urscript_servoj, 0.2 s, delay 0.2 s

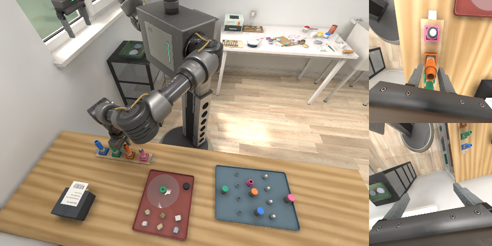R joints 158 25 -121 116 -75 54 -139, 390 -229 1352, 1 -9 -100, 79 61 -5, 110. L joints 85 17 -109 97 -71 -7 111, 489 130 901, 0 0 -100, 86 52 0, 37. Torso joints 823. Base. Camera 522 675 1646, -39 -50 -78, -78 63 -2
servoj([2.7641, 0.4405, -2.1109, 2.0232, -1.3007, 0.9468, -2.4251]) # right
rq_move(0) # right
servoj([1.4836, 0.2981, -1.8958, 1.6953, -1.2321, -0.1283, 1.9316]) # left
rq_move(168) # left
set_torso([0.823])
set_base([0.000, 0.000, 0.0000])

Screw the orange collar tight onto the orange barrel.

servoj([2.7635, 0.4406, -2.1106, 2.0245, -1.3004, 0.9460, -2.4238]) # right
servoj([1.4829, 0.2982, -1.8953, 1.6945, -1.2325, -0.1286, 1.9300]) # left
rq_move(254) # left
set_base([0.000, 0.000, 0.0004])
